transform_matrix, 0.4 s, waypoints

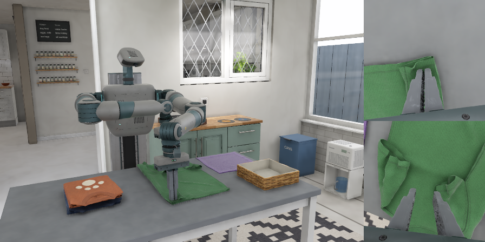R 466 140 70, -2 12 -99, 31 -94 -12, 34. L 785 56 17, 4 1 -100, 13 -99 0, 3. Base. Camera 1800 -228 517, -94 30 -19, 31 95 -1
right matrix: 0.950 0.313 -0.017 0.466 0.312 -0.942 0.121 0.140 0.021 -0.120 -0.993 0.070; gripper: 0.034
left matrix: 0.991 0.130 0.038 0.785 0.130 -0.991 0.007 0.056 0.039 -0.002 -0.999 0.017; gripper: 0.003
base: 0.000 0.000 0.000

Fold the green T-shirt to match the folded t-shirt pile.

right matrix: 0.950 0.313 -0.017 0.467 0.312 -0.942 0.120 0.141 0.021 -0.119 -0.993 0.070
left matrix: 0.991 0.131 0.039 0.786 0.131 -0.991 0.006 0.053 0.040 -0.001 -0.999 0.016; gripper: 0.007
